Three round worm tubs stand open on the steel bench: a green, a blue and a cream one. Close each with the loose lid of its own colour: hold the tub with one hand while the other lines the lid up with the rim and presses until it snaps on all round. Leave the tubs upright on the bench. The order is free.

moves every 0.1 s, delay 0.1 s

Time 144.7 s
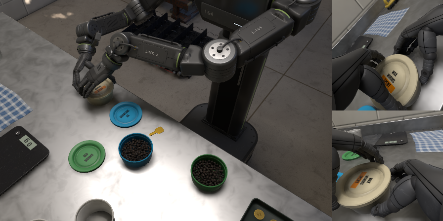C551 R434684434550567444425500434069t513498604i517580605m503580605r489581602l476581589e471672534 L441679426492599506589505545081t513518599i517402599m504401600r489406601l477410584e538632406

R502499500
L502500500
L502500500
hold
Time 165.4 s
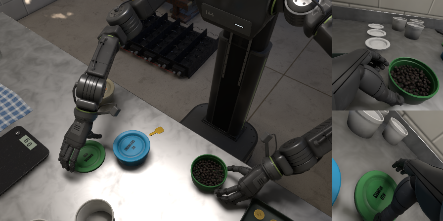C551 R441687363503600497453499412081t513473594i518605594m503606595r489606592l475601575e468636459 L539684342435567535547500588069t513501605i518420605m504420605r490419602l477419589e640630384

R500512502 L490500507
R500508502t500503502i500497502m500496502r500496502l501497503 L488499508
R501505502t500507505i500492506m500491506r500491506l501495505 L484498510
Rt500512507i500488508m500488507r500489508 L481499512
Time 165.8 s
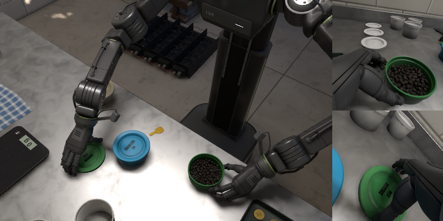C551 R441689363503600498453500412081t513476595i518602596m503604597r489602594l476598578e470637457 L536684344435567535547500588069t513501605i518420605m504420605r490419602l477419589e637630383

R500501503t500505503i500499500m500498500r500496503 L481499512
Rt500504501i500500499m500497500r500499501l500498501 L483499510
L489499507
Rt500504502i500497502m500497502r500498501l500498501 L493499505
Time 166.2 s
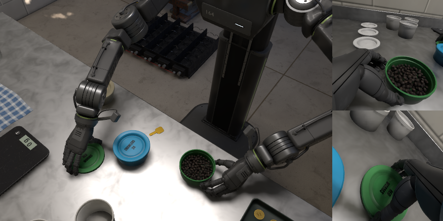C551 R441689363503600498453499412081t513480597i518600597m503602597r489598598l477594581e470637457 L530684347435567535548500588069t513501605i518420605m504420605r490419602l477419589e634631382

R500501503t500505502i500496502m500496502r500497501
Rt500506502i500495502m500495502r500496502l500499501
R500501503t500508503i499495502m500494502l500499501
hold
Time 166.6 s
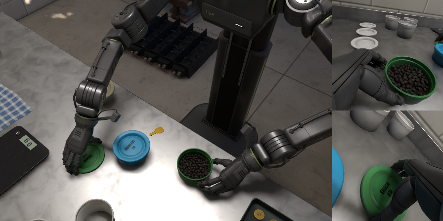C551 R441689363503600497453499412081t513481598i518599598m503601598r489597599l477593582e470637457 L529684347435567535548500588069t513501605i518420605m504420605r490419602l477419589e634631381

hold
R500497503t500507503i500495502m500496502r500496501
R501491503l500499501
R502481502t500507503i500494503
R505469502499500500500t499508503i500494503r501499501
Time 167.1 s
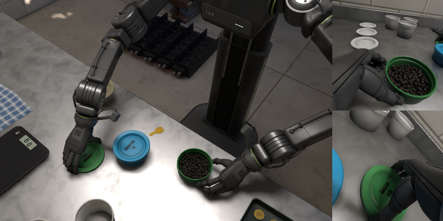C551 R441688363503600498453500412081t513481598i518598598m503599599r489595599l477592582e469636458 L529684347435567535548500588069t513501605i518420605m504420605r490419602l477419589e634631381

R512457502494499503500
R518450503489497505500e474492523
R527448502485496507500t499507503r500496501e476496525 L499499502
R534451502483496507500e481498521
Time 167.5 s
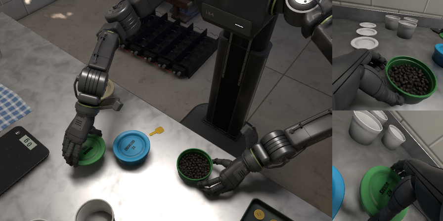C551 R445673362499599490455490411081t513482599i518598599m503599599r489596599l477592583e461633465 L529684347435567535548500588069t513501605i518420605m504420605r490419602l477419589e634631381

R543458500483496507500
R549465499485495506500
R554473498488495505500m499499501r501498501
R557481497491495503500
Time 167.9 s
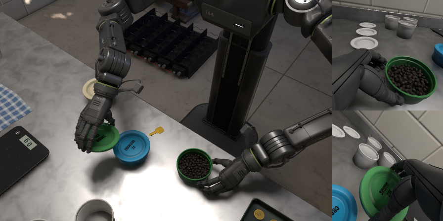C551 R463657361490595469462468413081t512481599i518597599m503599600r489595599l477592583e458635468 L529684347435567535548500588069t513501605i518420605m504420605r490419602l477419589e634631381

R559489496495495501500
R559496495498495500500t500508503i500493503m500496501
R558503495503495499500t500510503r501496501l500498501e521501478
R558510495507495497500e524498475
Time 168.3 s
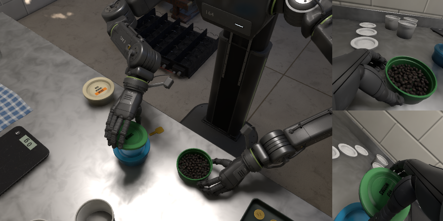C551 R481655359491593465467464413081t512481599i518596600m503598600r489596599l477592583e464637463 L529684347435567535548500588069t513501605i518420605m504420605r490419602l477419589e634631381

R556516494512494496500
R554521494515494495500
R552526493517494495500
R549531494517494495500e535490473
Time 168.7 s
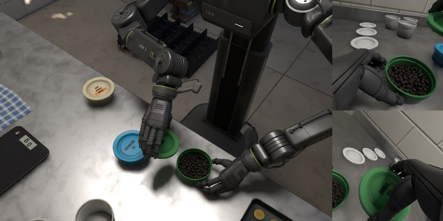C551 R501661357498598478472479407081t514483599i518596600m503599600r489596599l477590584e475636453 L529684347435567535547500588069t513501605i518420605m504420605r490419602l477419589e634631381

R542532495516495496500e531484477
R533529496513496497500e527482481
R522523498508498498500t498508502e521488486
R515517499e514494492
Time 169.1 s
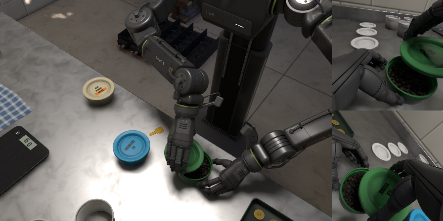C551 R516673355503600497477498403081t514483599i518596600m503599600r489596599l477590584e484631446 L529684347435567535547500588069t513501605i518420605m504420605r490419602l477419589e634631381

hold
R503503501
Rt497507502r501495502
hold
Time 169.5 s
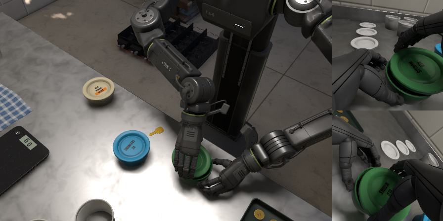C551 R519676354504600499477500403081t514483599i518597600m503599600r489596599l477590584e486630445 L529684347435567535548500588069t513501605i518420605m504420605r490419602l477419589e634631381

hold
hold
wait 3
R500497503t497507502m501496501r501494502
R500496502500500499500
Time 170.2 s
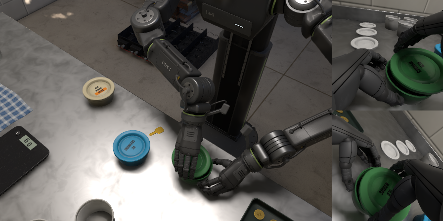C551 R519676354504600499477499403081t513483599i518596600m503599600r489596599l477590584e486630445 L529684347435567535548500588069t513501605i518420605m504420605r490419602l477419589e634631381

R503499500498500496500
R505503499497500493500
R506505499497500494500
R505504499
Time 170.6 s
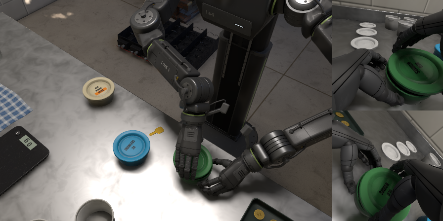C551 R520677354510599496477498403081t512483599i518596600m504599600r489596599l477590584e485632446 L529684347435567535548500588069t513501605i518420605m504420605r490419602l477419589e634631381

R503504500
R502504501
R500504502t499507502i499494502m500497501r501493502
R500504502
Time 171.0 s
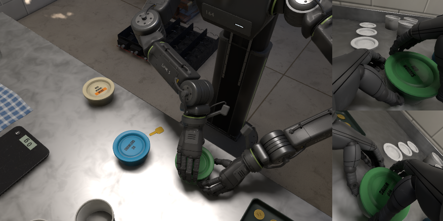C551 R521679353510599496477498403081t512483599i518597600m503599600r489596599l477590584e486633446 L529684347435567535548500588069t513501605i518420605m504420605r490419602l477419589e634631381

R500504502
R500504502
R500504501 L499499502
hold
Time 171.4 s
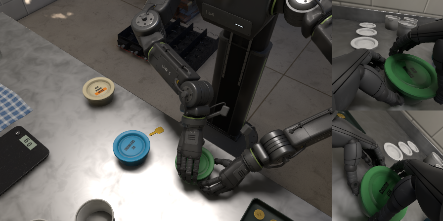C551 R521679353510599495477497403081t513483599i518598599m503599600r489595599l477590584e486634446 L529684348435567535548500588069t513501605i518420605m504420605r490419602l477419589e634631381

hold
hold
R500496502
R500490503
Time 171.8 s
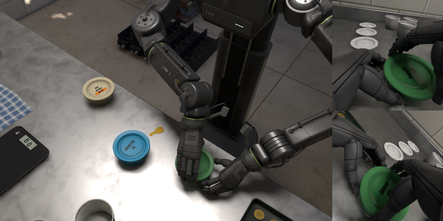C551 R521679353510599495477498403081t513483599i518597599m503599600r489595599l477590584e486634446 L529684347435567536548500588069t513501605i518420605m504420605r490419602l477419589e634631381

R500491502500500502500
R500494502499500505500
R500498501
R500501501
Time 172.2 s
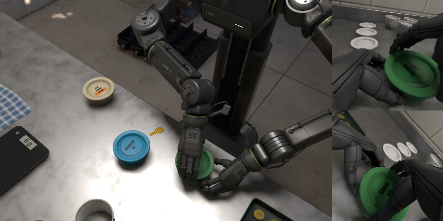C551 R521677353506600495477496403081t513483599i518596599m503599600r489595599l477590584e487632445 L529684347435567535548500588069t513501605i518420605m504420605r490419602l477419589e634631381

R500503501
R500504502
R500503502
R500503502
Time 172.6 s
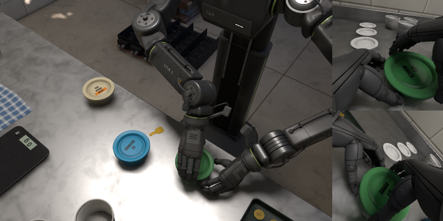C551 R521679353506600495477496403081t513483599i518597599m503599600r489595599l477590584e487633445 L529684347435567535548500588069t513501605i518420605m504420605r490419602l477419589e634631381

R500504502
R500504502
hold
Rt497507502i500492503m499498501r501495502
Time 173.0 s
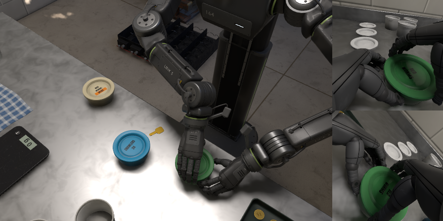C551 R521680353506600494477496403081t513483599i518597599m503599600r489595599l477590584e487634445 L529684348435567535548500588069t513501605i518420605m504420605r490419602l477419589e634631381

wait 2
Rt499503501i500496501m500498500r501497501
R499500501t501500500i499500500m501500500r500499500
Rt500499499i500501499m500501499r500501499l500501499
R500499501t500498499i500502499m500502499r500502499l500502499
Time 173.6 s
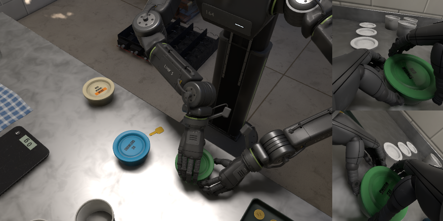C551 R521680353506600494477496403081t513482599i518598599m503600600r489596599l477590584e487634445 L529684347435567535548500588069t513501605i518420605m504420605r490419602l477419589e634631381

R500496502t499498499i500502499m500502498r500502498l500503498
R500492502499500500500t498497498i500503498m500503497r500503498l500503498
R498486498495500501500t498492494i500508494m500508494r500508494l499509492
R496482493490500503500t500489491i500509493m500509493r500512491l497512488 L499499503
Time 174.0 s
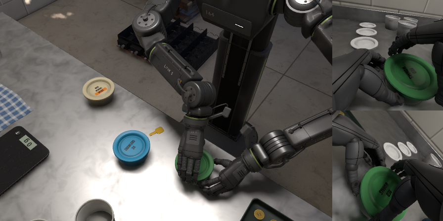C551 R521679353506600494477495403081t512478597i518601597m503603597r489599597l477593582e486633445 L529684347435567535548500588069t513501605i518420605m504420605r490419602l477419589e634631381

R494481487485501504500t501492493l498510489
R493483483483501505500i500504497e499497500
R492487479481502505500l500502499e503499499
R491490477481501505500
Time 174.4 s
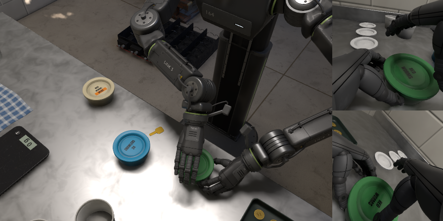C551 R519672347501597477477477405081t512469589i518609590m503611591r489610588l474604570e486632446 L529684348435567535548500588069t513501605i518420605m504420605r490419602l477419589e634631381

R491495477482501504500
R492498480484501504500l500501499
R495504488
R498509495
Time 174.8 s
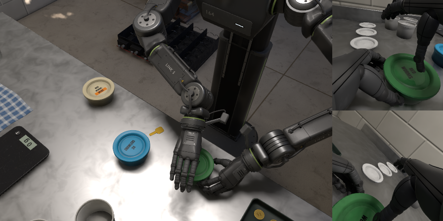C551 R516670338495590457477457413081t513469589i518610590m503611591r489611588l474605570e489634445 L529684348435567535548500588069t513501605i518420605m504420605r490419602l477419589e634631381

R499512500498500500500
R499511502 Lt500498500i500503500m500503500r499503500l500502501
R500510502 Li500502500m500501500
R500509502 L499499502t500493501i500505501m500502500
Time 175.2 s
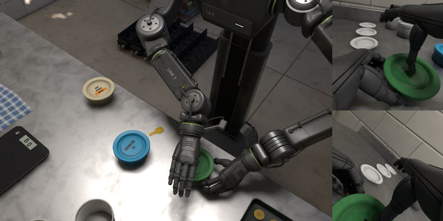C551 R515674337495589455477455414081t513469589i518610590m503611591r489611588l474606569e490637445 L529684348435567535548500588067t513501605i518421605m504421605r489420602l477420590e634631381

R500511502 Lr500505500l500504502
R499512501 L498500502t501493500i500506500m500502500r500506500l500505502
R499513501 Lt501495500i500506500
R499512501t501500500 Lt501495500
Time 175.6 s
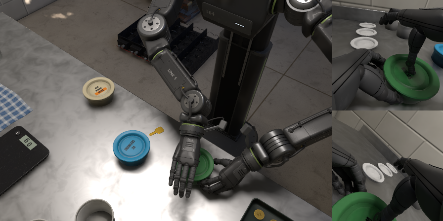C551 R516675337495590457477457413081t512469588i518610590m503611591r489611588l474606569e491637445 L529684348435567535547500588063t512498605i517422605m504423605r489426602l477425592e633631381

R499512501 Lt501494500i500506500m500502500r500502500l500502500
L498499501
R498507500t502499500
R498502500 Li501505501m500501500
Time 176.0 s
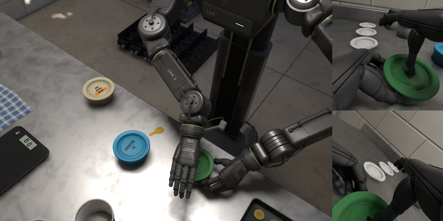C551 R516676338496591459477459412081t512469589i518610590m503611591r489611588l474606569e491636445 L529684348435567535547500588061t512498605i517423605m504424605r489428602l477427592e633631381

R498495500 Lt501498500i500501500m499500500
R499489501 L499499501t500501500i500499500m500499500r500499500l501502501
R500484501 L500499501t500501500i500498500m500497500r500498500l499497500
R500482502t501500500e496492499 L501499502t500502500i500497500m501497500r500497500l499497500
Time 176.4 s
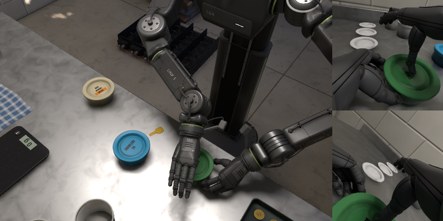C551 R515674337495590457477457413081t513468589i518610590m503611591r489611588l474606569e490636445 L529684347435567535548500588062t512498604i517423605m503424605r489428602l478428592e633631381

R500487502t499500500 Lt500503500i500496500m500496500r500496500l499496499
Lt500506500i500493500m500494500r500492500l500494498
L500499502t501505500m500494500r500490500l500491496
R500499502 Lt501504500i501497500r500491500
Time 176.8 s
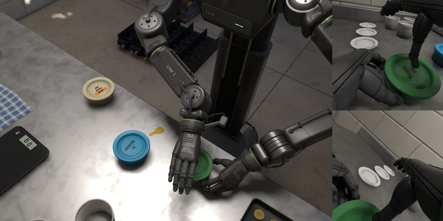C551 R515670337495589455477455414081t513469589i518610590m503611591r489611588l474606569e488634445 L529684348435567535548500588074t511503604i517416605m504418605r489422602l477422590e634631381

Li501500500m500498500
R500498503 L500498502l499497499
R498491506 L504491501
R496483511 L509482500t500502500i500498500m500497500r500498500l499497498
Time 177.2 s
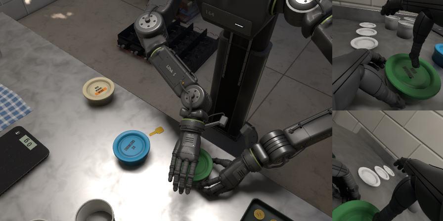C551 R515669337495589455477455414081t513469589i518610590m503611591r489611588l474606569e488634445 L529683347435567536548500588078t512506604i518415605m504416605r489415602l477416588e634630382

R492474520 L517472501t500504499i500496499m500495500r500495500l500496498
R487469528 L523466502
R482468534e463485517 L527463504l500498499
R481470536 L528462505
